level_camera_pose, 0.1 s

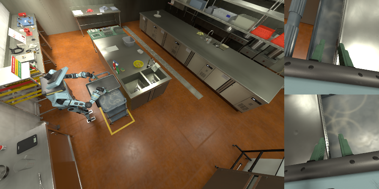R -520 1538 1028, 50 79 34, 56 1 -83, 34. L -799 1536 1345, 52 79 33, 55 0 -84, 34. Base. Camera 2506, 7 84 54, 100 -8 0
R370885507550579534556501417034 L300884586552579533555500416034 B500500500

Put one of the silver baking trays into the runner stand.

R370886507 L300885586
